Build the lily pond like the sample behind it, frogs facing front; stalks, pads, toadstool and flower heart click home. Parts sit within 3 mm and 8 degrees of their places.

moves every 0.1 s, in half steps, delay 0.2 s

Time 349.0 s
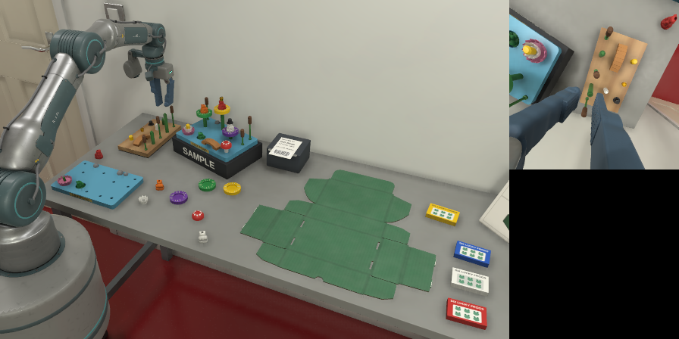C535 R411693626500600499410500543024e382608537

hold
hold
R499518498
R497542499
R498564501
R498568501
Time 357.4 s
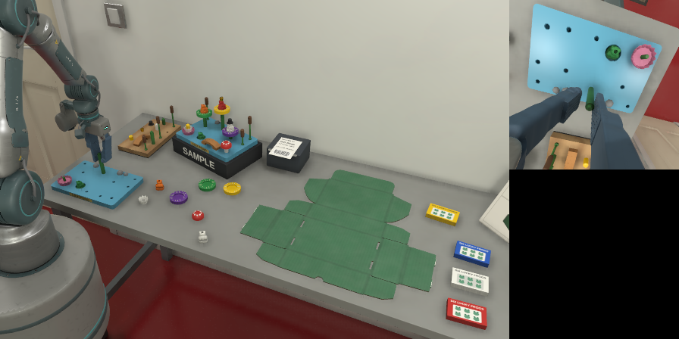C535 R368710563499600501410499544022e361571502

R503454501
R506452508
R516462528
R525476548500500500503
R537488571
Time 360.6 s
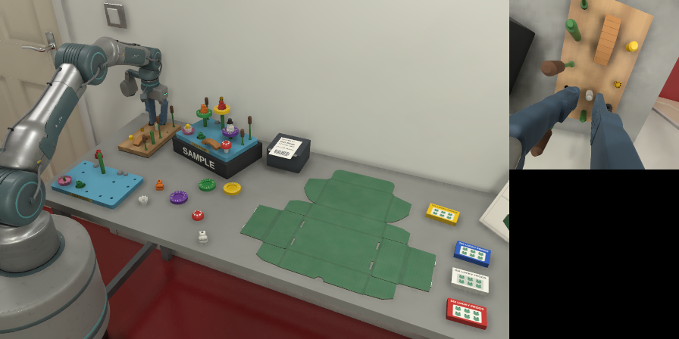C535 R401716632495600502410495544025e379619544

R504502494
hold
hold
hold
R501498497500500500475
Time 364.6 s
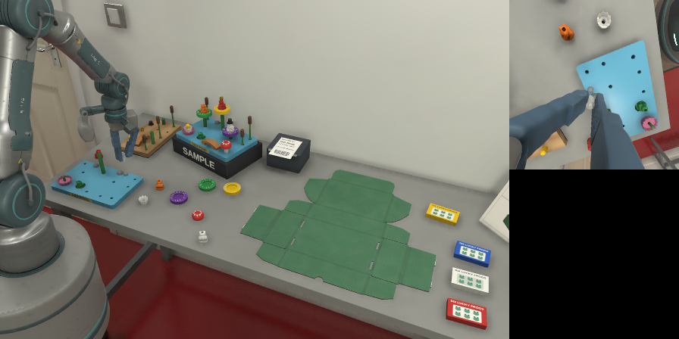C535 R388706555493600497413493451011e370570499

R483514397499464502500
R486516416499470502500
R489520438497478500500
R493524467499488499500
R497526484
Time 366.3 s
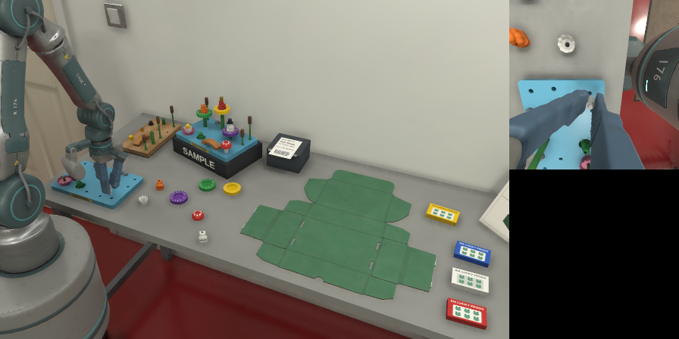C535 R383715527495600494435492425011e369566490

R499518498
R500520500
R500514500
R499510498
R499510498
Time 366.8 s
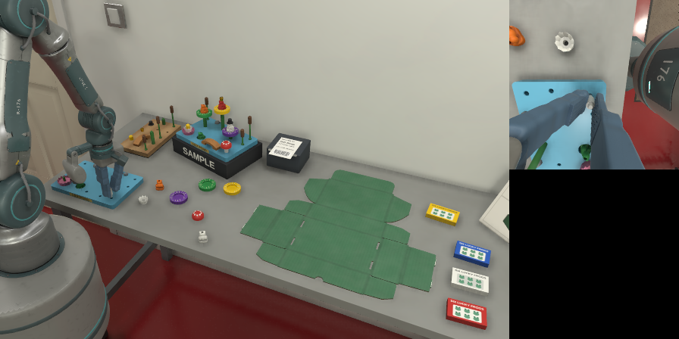C535 R383719527495600494435492425011e371568494

R499510498
R499510498
R499510498
R500510497
R500514497
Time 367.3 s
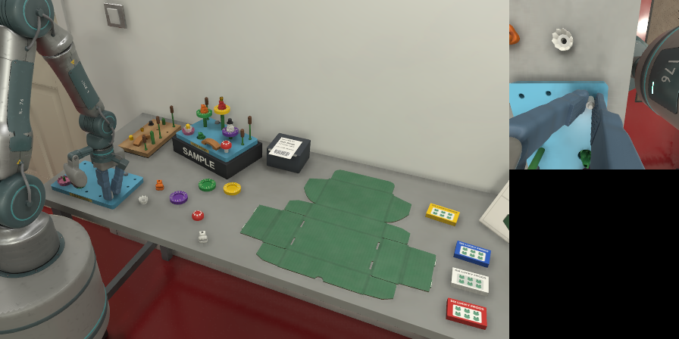C535 R383721527495600494435492425011e372569496

R499516498
R499518498
R499516498
R499504498
R499492498
R499490498
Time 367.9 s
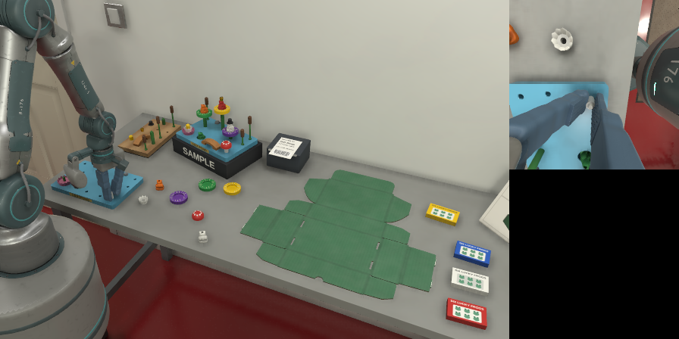C535 R383722527495600494435492425011e372569497

hold
hold
R500496497
R500498497500500500511
hold
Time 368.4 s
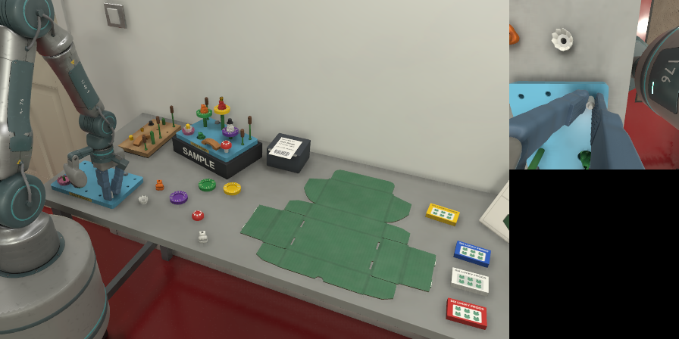C535 R383721527495600494435492425011e372569496

hold
R500496500
hold
R500498500
R499494498
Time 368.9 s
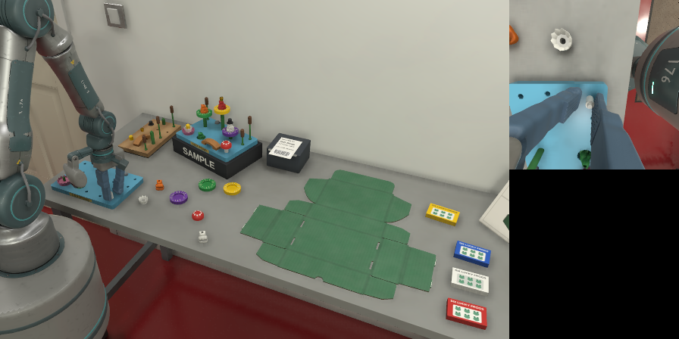C535 R383721527495600494435492425022e372569496

R499480498
R500466497
R506458495500498500500
R518462490500498500523
R547474484498494501500
R574486473498492501500
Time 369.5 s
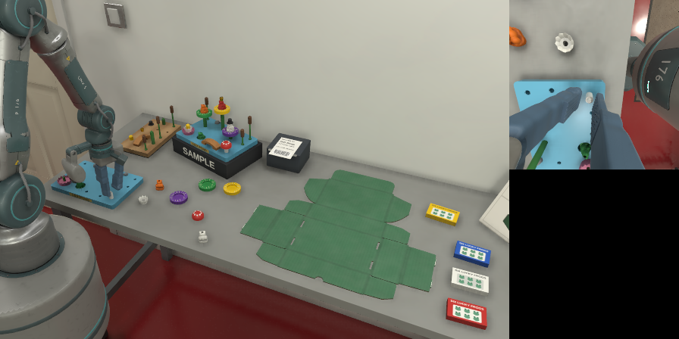C535 R383716527495600494435492425022e370566491

R597492466498490501500
R605494462497488500500
R612494461497488500500
R610496461497488500500
R612496460497488500500
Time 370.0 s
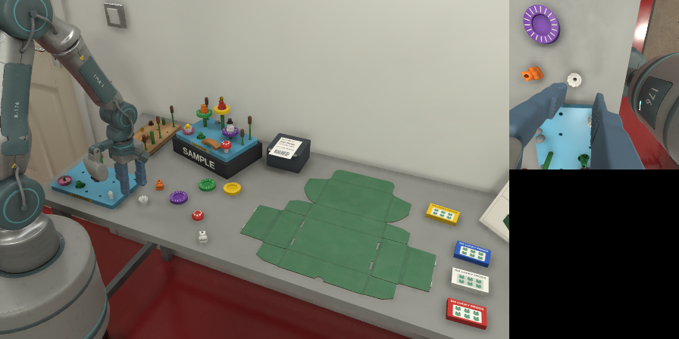C535 R405712519493599492442490419045e380566485

R611494461498486497500
R610494460496486498500
R606494463496488498500
R596496465497490499500
R580496471499490498500
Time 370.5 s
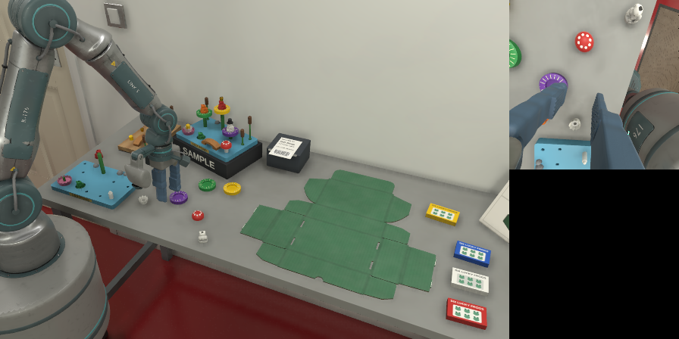C535 R430711511493599491450489414045e390569482

R558496478498492496500
R539496484
R519496493499498498500
hold
hold
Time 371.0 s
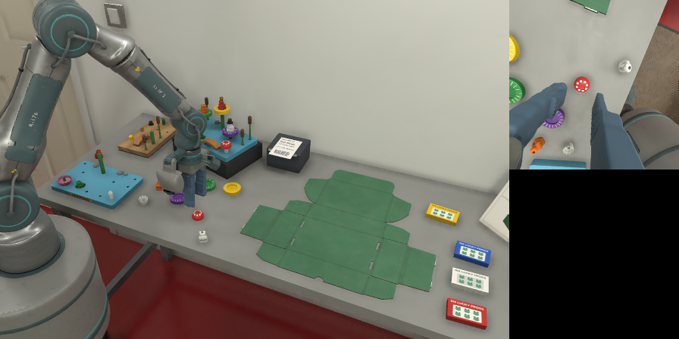C535 R449710504494599489456488411045e399573481

hold
hold
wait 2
R496498500
hold
hold
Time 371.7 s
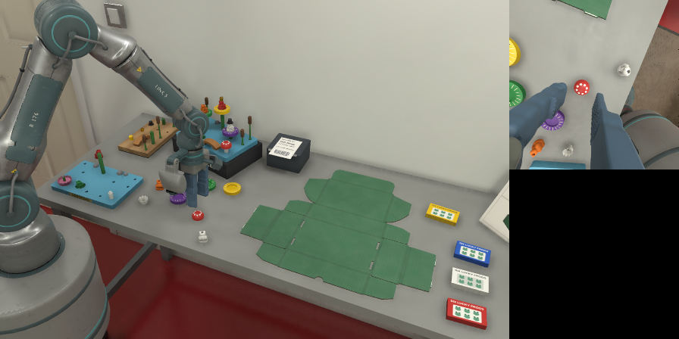C535 R450710504494599489457488411045e400573481

hold
R498518501
R499538503
R499558503
R498560501
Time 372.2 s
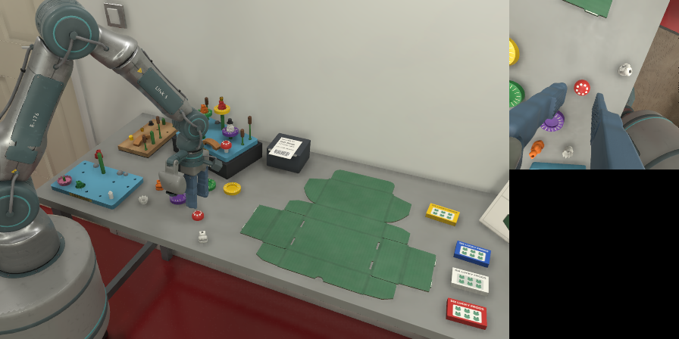C535 R450713505494599489457488411045e400574481

R497552499
R497534499
R498514501
R499502503
R499498503
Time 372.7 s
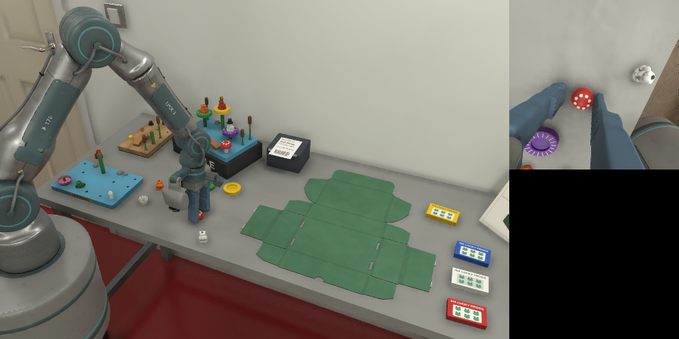C535 R450726505494599489457487411045e409580486

hold
hold
R498498501500500500460
R497498499500500500460
R497498499500500500460
R497498499500500500465
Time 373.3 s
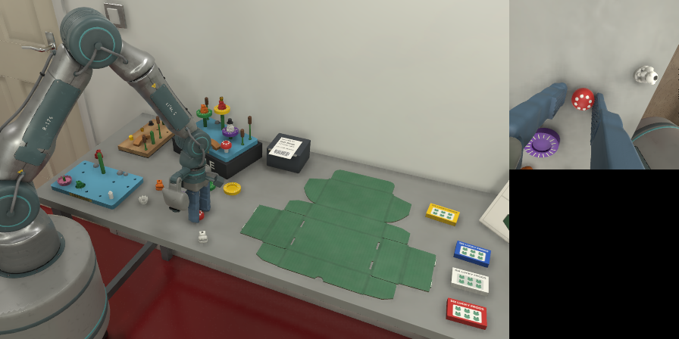C535 R450726506494599489457488411043e409581487

hold
hold
R497490499
R497478499
R497464499
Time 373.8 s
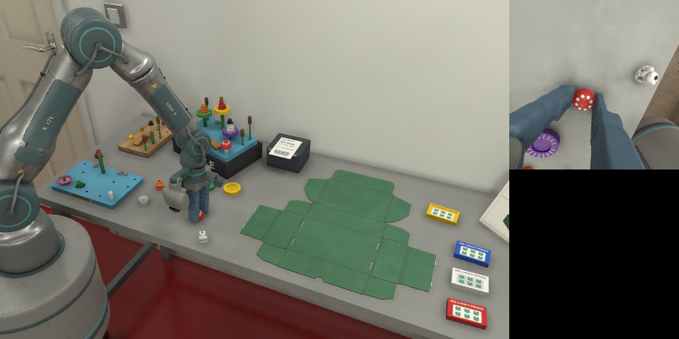C535 R450726505494599489457488411033e409581487

R497454499
R497458499
R499476498
hold
hold
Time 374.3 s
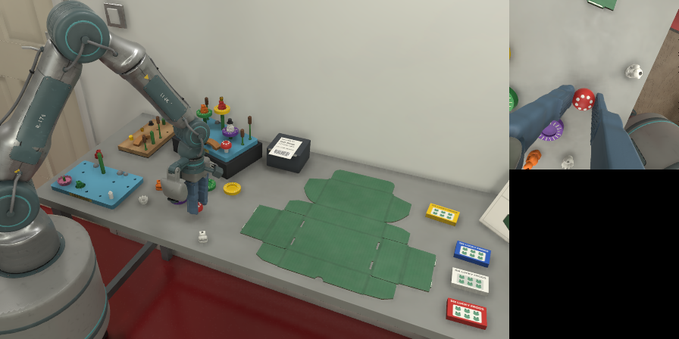C535 R450717505494599489457488411033e404577484

hold
R482494504
R464492508
R443488514499500498500
R427486520
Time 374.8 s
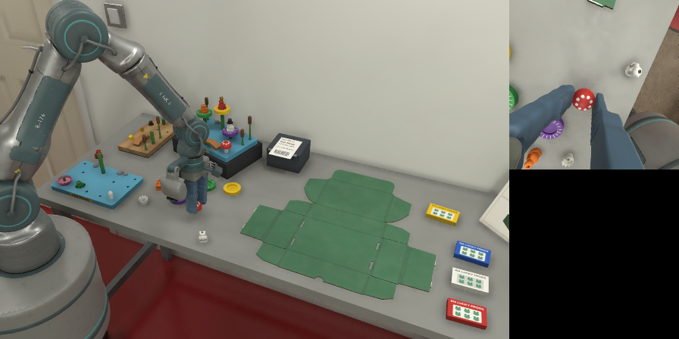C535 R448717506494599489457487411033e404576484

R412482525
R399480526501500502500
R393480527
R391480528
R392480530
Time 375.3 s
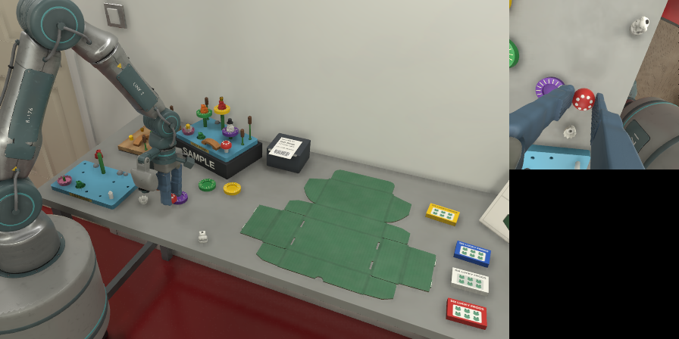C535 R428713512495599488457487411033e392571485

R392480530
R390480531
R391480528
R396480528
R406484525
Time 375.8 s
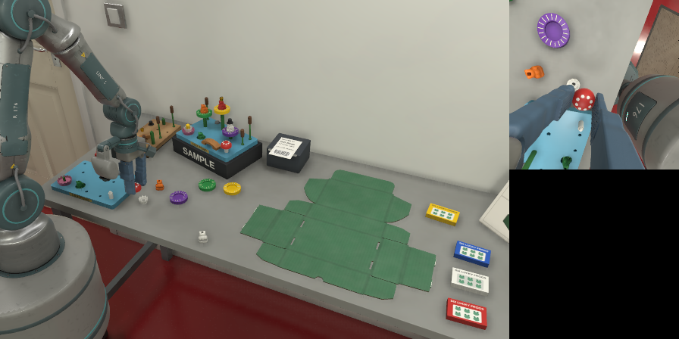C535 R401709519496599488457488411033e375565484

R429498519
R452510512
R477520507
R490522503
R497516499501500502500
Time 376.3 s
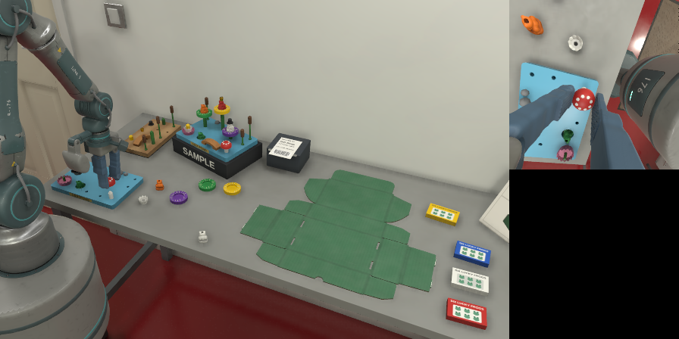C535 R383708524495599488457487411033e366564484

hold
hold
hold
hold
hold
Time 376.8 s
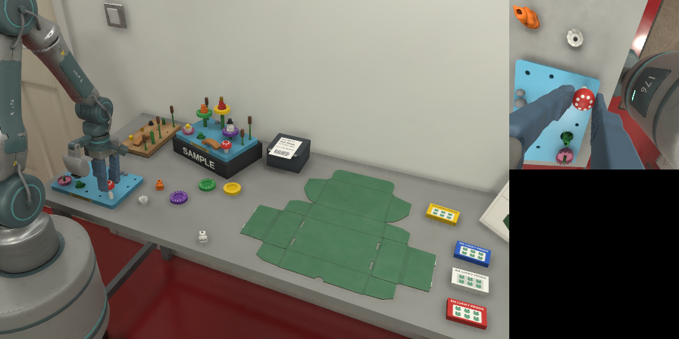C535 R382711525494599488457487411033e367565487

hold
R502498499
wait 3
R498510496
R498522496
R498524496
R499516498
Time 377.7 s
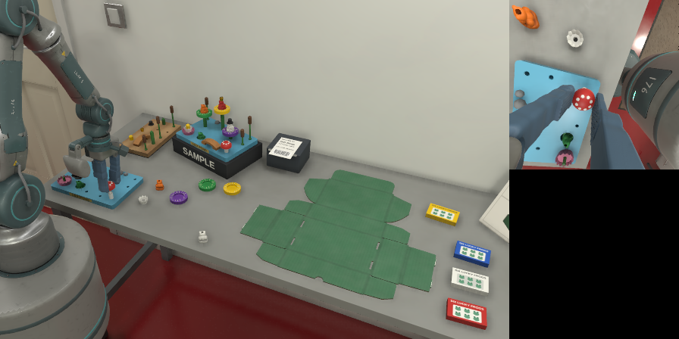C535 R382713524494599488457487411033e368565488

R499512498
R499512498
hold
hold
R501510497
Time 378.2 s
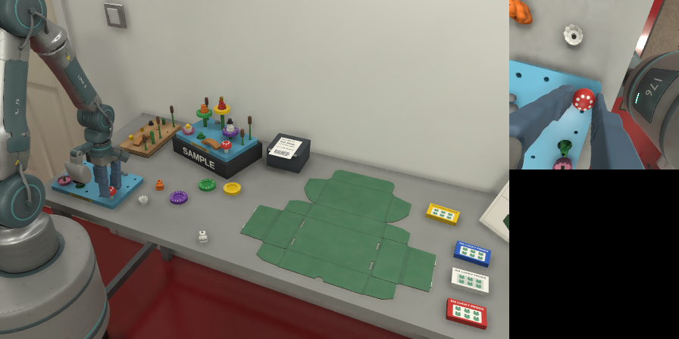C535 R382717524494599489457487411033e370567492

R501516497
R499520498
R499526498
hold
R501524497
R501510497
